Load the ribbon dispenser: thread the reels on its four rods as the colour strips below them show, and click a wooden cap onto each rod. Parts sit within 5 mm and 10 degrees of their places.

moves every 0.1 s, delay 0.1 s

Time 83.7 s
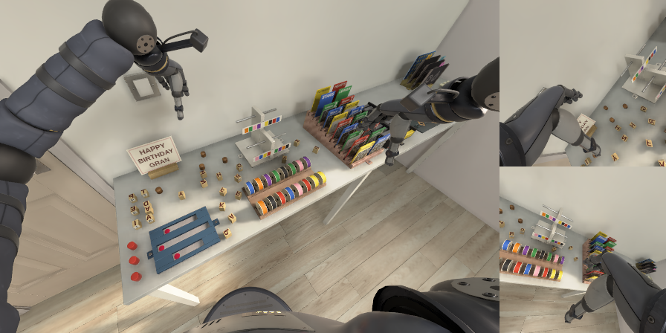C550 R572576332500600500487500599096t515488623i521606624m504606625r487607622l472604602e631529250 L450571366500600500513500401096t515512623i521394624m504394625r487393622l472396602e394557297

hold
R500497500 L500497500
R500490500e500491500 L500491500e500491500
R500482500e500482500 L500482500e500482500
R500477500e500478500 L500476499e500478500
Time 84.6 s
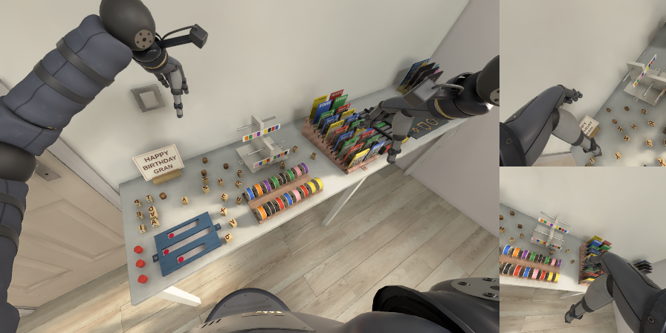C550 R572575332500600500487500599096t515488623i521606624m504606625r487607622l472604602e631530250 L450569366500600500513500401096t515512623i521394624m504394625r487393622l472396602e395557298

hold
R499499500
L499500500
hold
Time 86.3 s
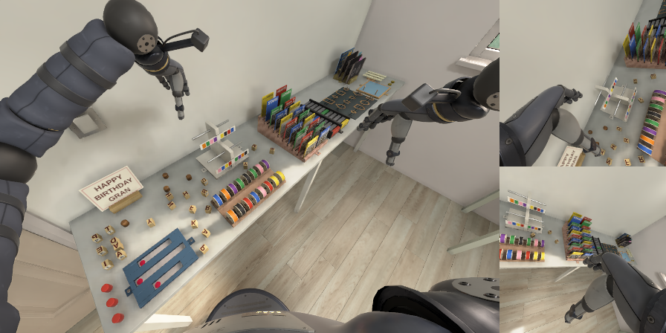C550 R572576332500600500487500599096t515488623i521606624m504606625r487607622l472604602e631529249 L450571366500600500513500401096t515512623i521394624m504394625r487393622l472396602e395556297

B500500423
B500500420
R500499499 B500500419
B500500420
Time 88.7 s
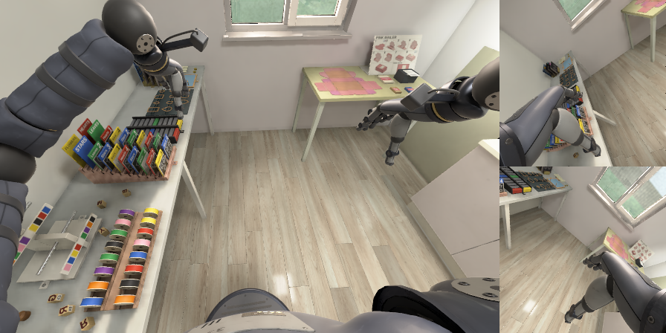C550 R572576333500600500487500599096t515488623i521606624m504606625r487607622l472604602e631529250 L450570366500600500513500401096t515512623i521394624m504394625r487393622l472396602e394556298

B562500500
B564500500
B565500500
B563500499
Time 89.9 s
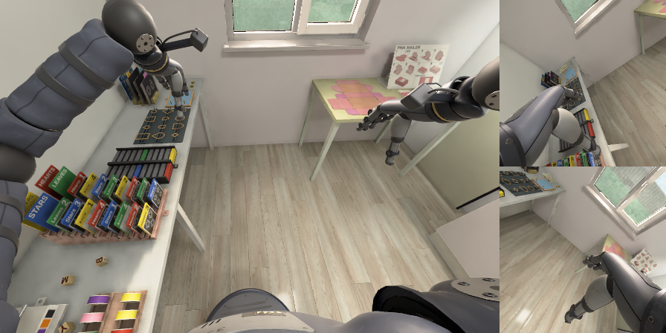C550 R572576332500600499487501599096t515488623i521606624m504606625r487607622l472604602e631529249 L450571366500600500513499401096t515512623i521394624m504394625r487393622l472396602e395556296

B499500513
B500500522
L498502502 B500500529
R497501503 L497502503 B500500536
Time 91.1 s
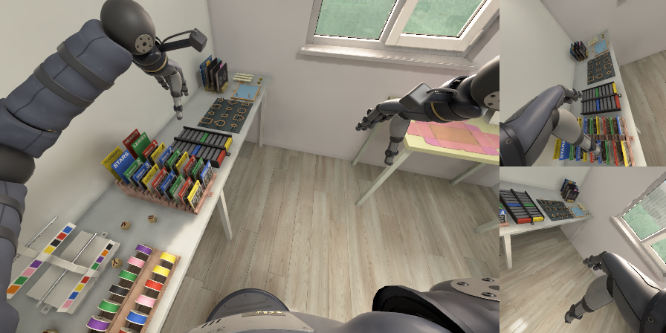C550 R571576333500600500487500599096t515488623i521606624m504606625r487607622l472604602e631529250 L449571366500600500513500401096t515512623i521394624m504394625r487393622l472396602e394556297

L499499499 B500500579
R499500500 B500500580
B500500582
B500500582
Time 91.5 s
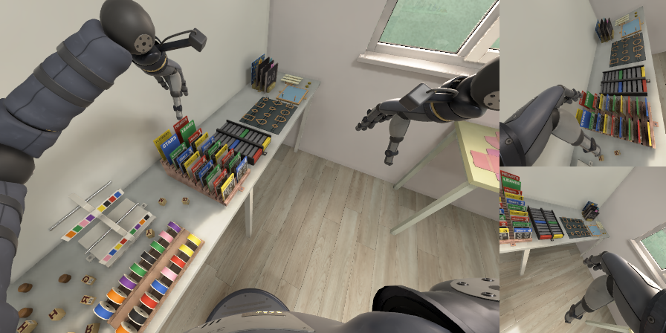C550 R571576333500600500487500599096t515488623i521606624m504606625r487607622l472604602e631529251 L449571366500600500513500401096t515512623i521394624m504394625r487393622l472396602e394556297

B500500582
B500500581
B500500579
L500500499 B500500576
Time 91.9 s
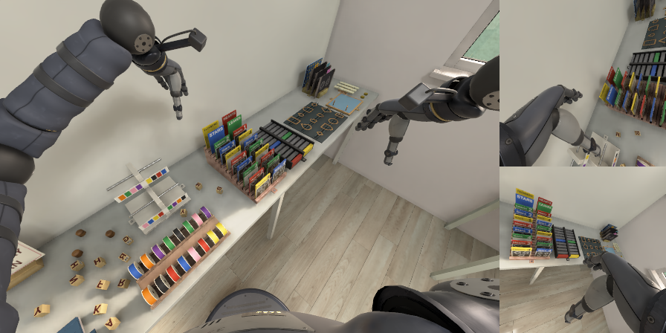C550 R571576333500600500487500599096t515488623i521606624m504606625r487607622l472604602e631529250 L449571366500600500513500401096t515512623i521394624m504394625r487393622l472396602e394556297

B500500573
B500500569
B500500564
B500500559
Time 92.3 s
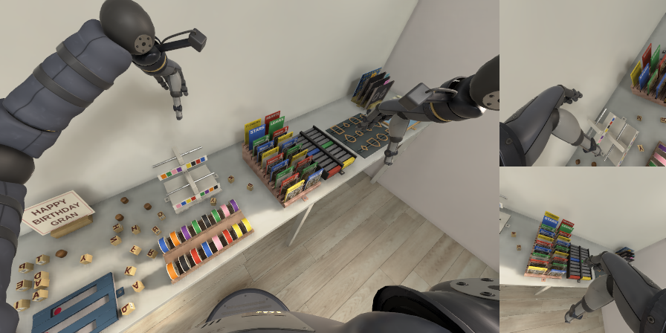C550 R571576333500600500487500599096t515488623i521606624m504606625r487607622l472604602e631529250 L449571366500600500513500401096t515512623i521394624m504394625r487393622l472396602e394556297

R501500499 B500500554
L501500500 B500500548
B500500542
R501500500 B500500535
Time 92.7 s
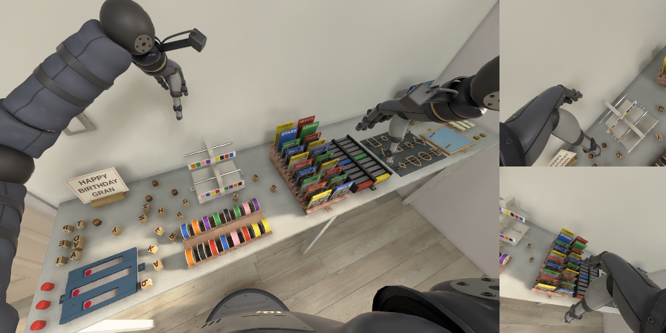C550 R571576333500600500487500599096t515488623i521606624m504606625r487607622l472604602e631529250 L449571366500600500513500401096t515512623i521394624m504394625r487393622l472396602e394556297

L501499500 B500500528
B500500520
R501500499 B500500512
L502500500 B500500505
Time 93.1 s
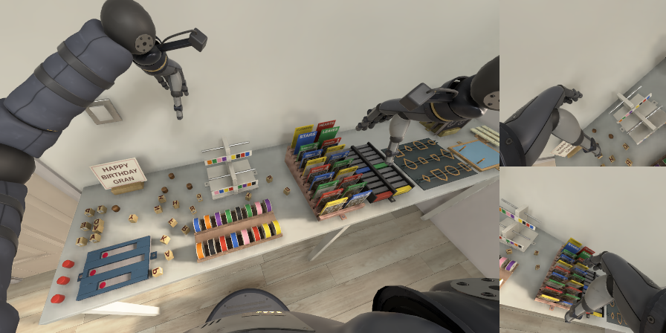C550 R571576333500600500487500599096t515488623i521606624m504606625r487607622l472604602e631529250 L450571366500600500513500401096t515512623i521394624m504394625r487393622l472396602e394556297

hold
hold
hold
R500499500
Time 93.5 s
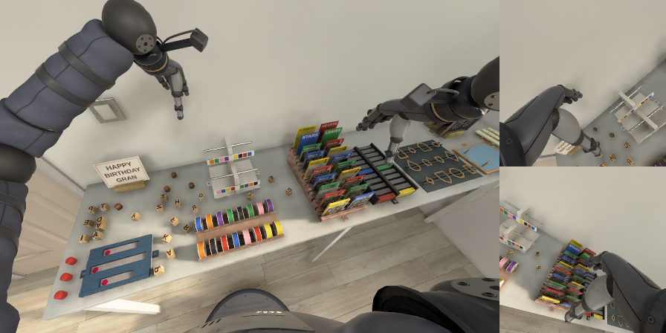C550 R571576332500600500487500599096t515488623i521606624m504606625r487607622l472604602e631529250 L450571366500600500513500401096t515512623i521394624m504394625r487393622l472396602e394556297

hold
hold
hold
Rm500499500
Ri498500500m500488501r500494501l500499500
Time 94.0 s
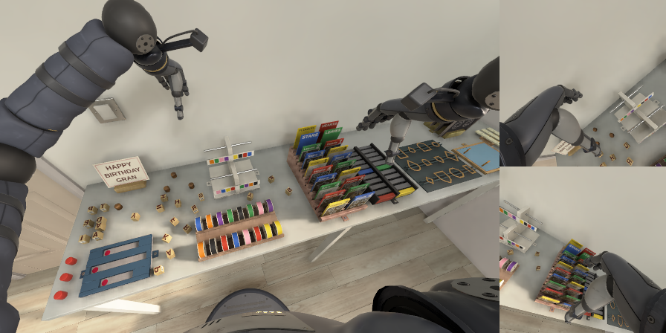C550 R572576333500600500487500599096t515488623i521606624m504606625r487607622l472604602e631529250 L450571366500600500513500401096t515512623i521394624m504394625r487393622l472396602e394556297

Ri496500500m500457488r500467498l502482507
Ri495500500m502442464r502438474l505451500
Rm502455454r502444453l507437475
Ri498500500m502479464r503467451l505454453
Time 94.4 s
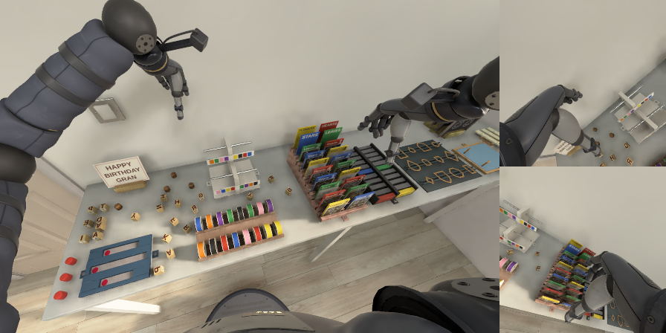C550 R572576333500600500487500599077t515488623i517605624m504555604r487557610l474570608e631529250 L450571366500600500513500401096t515512623i521394624m504394625r487393622l472396602e395556297

Rr502492471l503482460
Rm500498493l500499479
Rm500499495l501500496
Rr500501496l501501496
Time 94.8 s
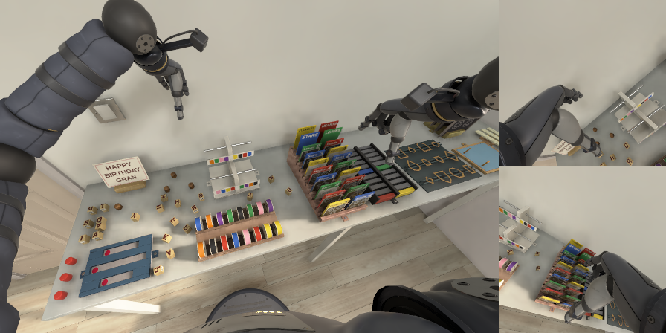C550 R572576333500600500487500599072t515488623i516605624m506544577r490539570l478538562e631529250 L450571366500600500513500401096t515512623i521394624m504394625r487393622l472396602e394556297

Li498500500m500512501r500507501l500501501
Rr500500498l500500499 Li496500500m500543488r500533498l502518507
Rr500500499l500500499 Li495500500m501559464r502562474l505549500
Lm502546454r502556453l507563474
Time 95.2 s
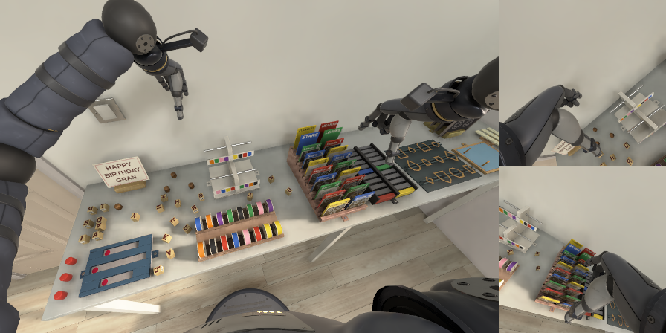C550 R572576333500600500487500599072t515488623i516605624m506543574r490540567l479539560e631529250 L450571366500600500513500401089t515512623i518395624m504422621r487414622l473406607e394556297

Li498500500m502521464r503533451l505546452
Lm501505484r502508471l503518460
Lm501502493l500501479
Lm500501495l501500496
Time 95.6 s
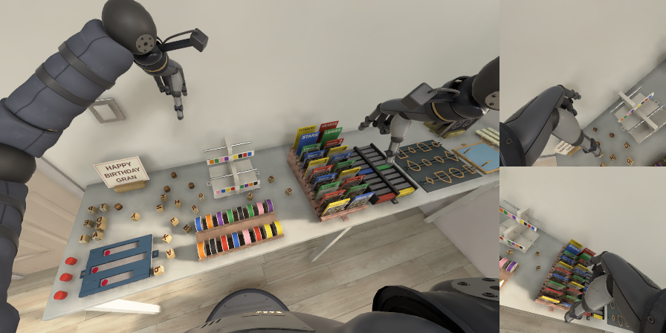C550 R572576333500600500487500599072t515488623i516605624m506543574r490540567l479539559e631529250 L450571366500600500513500401072t515512623i516395624m506456578r490461571l478462564e394556297

L501503498t500493501i500507501r500499496l501499497
L502508494t500488501i500511501
L504517487500499500500t500487501i500512501l500499498
L508528480500498500500t500487500i500513500
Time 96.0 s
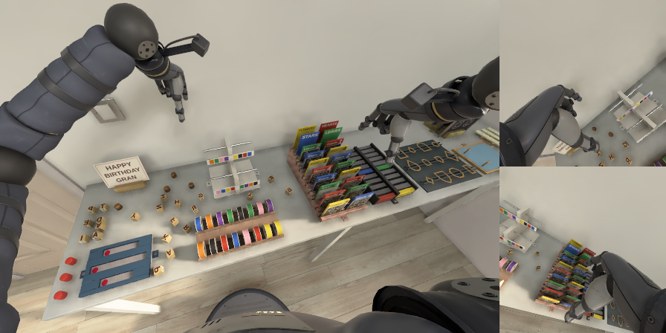C550 R572576333500600500487500599072t515488623i516605624m506543574r490540567l479539559e631529250 L451573364500600500514500401058t515503624i516404625m506457574r490460567l479461560e394557297

L511537474500498500500t500497500i500504500
L512540471500498500500t500488500i500513500m500500499r500500498l500500499
L512541470500498500500t500497500i500502500m500499500r500500499l501500500
L512542470499498500500t500486500i500513500m500500499r500500498l500500499e496521492
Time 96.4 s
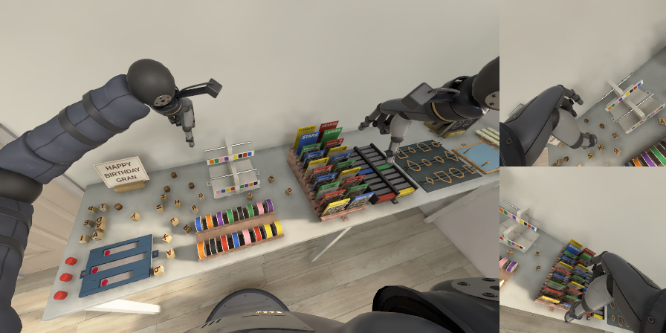C550 R572576333500600500487500599072t515488623i516605624m506543574r490540567l479539559e631529250 L455590353500600501517501401042t515493624i516415625m506457574r490460566l479461559e391567294

L512542470499498500500t499500500i500499500m500500501r500500501l500500501
L512542471500498500500t500501500
L512542471500498500500i499495500
L512542470
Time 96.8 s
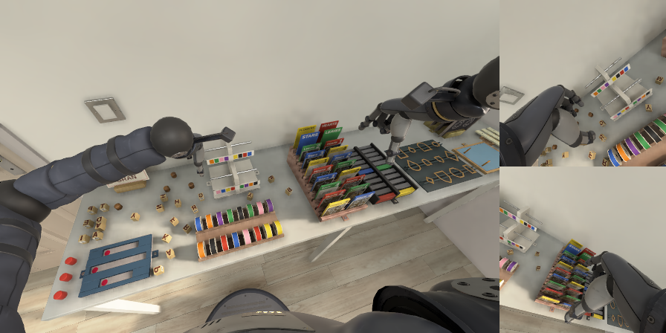C550 R572576333500600500487500599072t515488623i516605624m506543574r490540567l479539559e631529250 L461608340500600500520500402038t515490625i516417625m506457574r490460566l479461560e391577290

L512542470500498500500
L512542470e506522492
L512541470499498500500
L512541471499498500500
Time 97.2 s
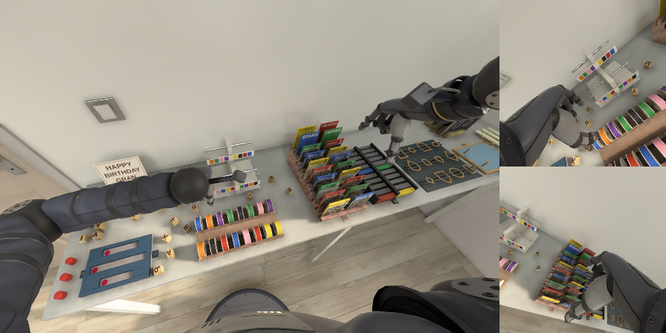C550 R572576333500600500487500599072t515488623i516605624m506543574r490540567l479539559e631529250 L466627326500600500523500403040t515491624i515416625m506457574r490460566l479461560e392588286

L512542471500498500500
L512542470500498500500
L512541470500498500500e511523489
L511539472500498500500e511521489
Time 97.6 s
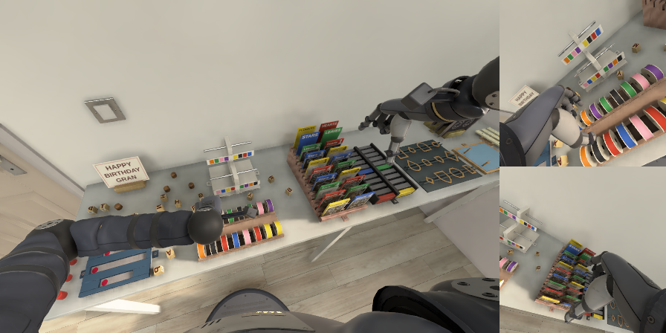C550 R572576333500600500487500599072t515488623i516605624m506543574r490540567l479539559e631529250 L472646313500600500526500403040t515491624i515416625m506457574r490460566l479461560e397600281

L509533477500498500500e510519489
L506523484e507513491
L504513490
hold
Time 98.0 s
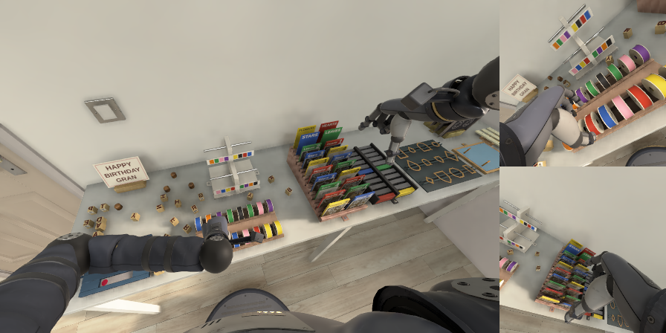C550 R572576333500600500487500599072t515488623i516605624m506543574r490540567l479539559e631529250 L475659304500600500528500404040t515491624i515416625m506457574r490460566l479461560e401608276

hold
L499500501
hold
L499502500
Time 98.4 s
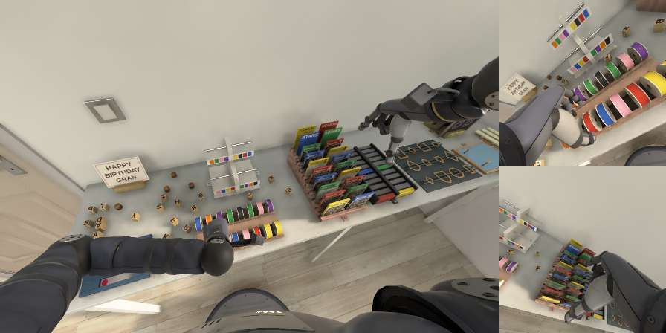C550 R572576333500600500487500599072t515488623i516605624m506543574r490540567l479539559e631529250 L476659304500600500528500404040t515491624i515416625m506457574r490460566l479461560e402609276

L499506500
L499512499
L499517499
L498518500
